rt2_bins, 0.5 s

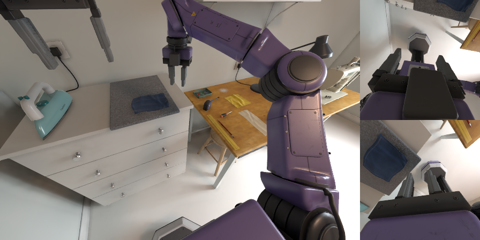R 550 -199 366, 0 0 -100, -61 -79 0, 35. L 447 52 516, 0 0 -100, 0 -100 0, 94. Camera 126 -32 596, 66 -28 -70, -38 -92 0

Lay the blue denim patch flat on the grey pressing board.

1 128 128 128 128 128 128 160 128 128 128 128 128 128 0
